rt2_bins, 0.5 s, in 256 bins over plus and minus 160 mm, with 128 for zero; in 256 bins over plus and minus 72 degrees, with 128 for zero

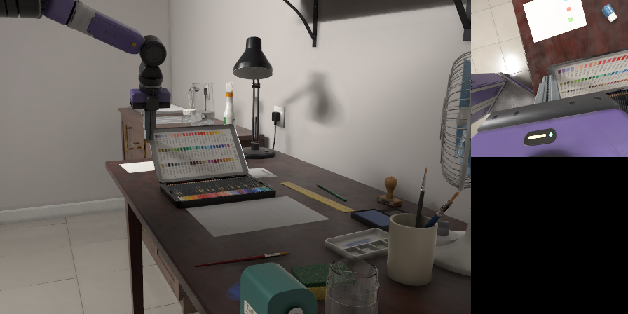R 194 605 148, -20 20 -96, 70 71 0, 2. Camera 963 -589 375, -37 91 -21, 93 38 0

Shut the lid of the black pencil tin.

0 181 75 157 146 146 130 245
